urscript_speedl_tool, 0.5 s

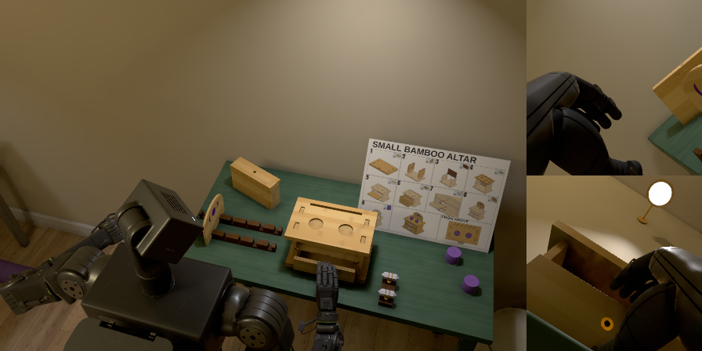R 100 1288 875, 5 0 100, -3 -100 0, 64, tips 12 -2 105, 18 75 106, 3 75 105, -10 75 102, -23 76 91. L -383 1209 1098, 43 71 56, -43 70 -56, 43, tips 12 -11 104, 18 -67 105, 3 -67 105, -10 -67 102, -24 -69 92. Base. Camera 1342, -4 70 71, 100 6 0

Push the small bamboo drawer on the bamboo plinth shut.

speedl(in_tool([0.009, -0.002, -0.022, 0.12, -0.09, 0.05]), a=5) # right
rq_move(183) # right
set_thumb([0.000, 0.032, 0.000]) # right
set_index([0.000, -0.027, 0.000]) # right
set_middle([0.000, -0.019, 0.000]) # right
set_ring([0.000, -0.018, 0.000]) # right
set_little([0.000, -0.027, 0.001]) # right
speedl(in_tool([0.000, 0.000, 0.000, 0.00, 0.00, 0.00]), a=5) # left
rq_move(118) # left
set_thumb([0.000, 0.000, 0.000]) # left
set_index([0.000, 0.000, 0.000]) # left
set_middle([0.000, 0.000, 0.000]) # left
set_ring([0.000, 0.000, 0.000]) # left
set_little([0.000, 0.000, 0.000]) # left
set_base([0.000, 0.000, 0.000])
